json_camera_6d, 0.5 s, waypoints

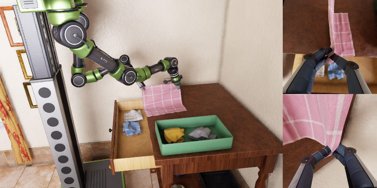R 260 -61 1542, 24 35 90, -27 -87 41, 0, tips 0 -4 145, 12 2 147, -12 3 147. L 16 -41 1531, 58 72 39, 5 45 -89, 0, tips 0 3 145, 12 -3 148, -12 -1 146. Base. Camera 1542, -5 -90 -43
{"right": {"position": [0.260, -0.061, 1.542], "rotation": [-0.932, 0.343, 0.116, -0.269, -0.870, 0.413], "gripper": 0.000, "thumb": [0.000, -0.004, 0.145], "index": [0.012, 0.002, 0.147], "middle": [-0.012, 0.003, 0.147]}, "left": {"position": [0.016, -0.041, 1.531], "rotation": [0.817, -0.531, -0.226, 0.046, 0.451, -0.891], "gripper": 0.000, "thumb": [0.000, 0.003, 0.145], "index": [0.012, -0.003, 0.148], "middle": [-0.012, -0.001, 0.146]}, "base": [0.000, 0.000, 0.000]}

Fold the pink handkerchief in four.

{"right": {"position": [0.260, -0.047, 1.588], "rotation": [-0.932, 0.344, 0.117, -0.270, -0.870, 0.413], "gripper": 0.000, "thumb": [0.000, 0.027, 0.124], "index": [0.012, -0.023, 0.131], "middle": [-0.012, -0.023, 0.131]}, "left": {"position": [0.014, -0.027, 1.578], "rotation": [0.818, -0.530, -0.225, 0.048, 0.454, -0.890], "gripper": 0.000, "thumb": [0.000, -0.027, 0.123], "index": [0.012, 0.024, 0.131], "middle": [-0.012, 0.022, 0.132]}, "base": [0.000, 0.000, 0.000]}
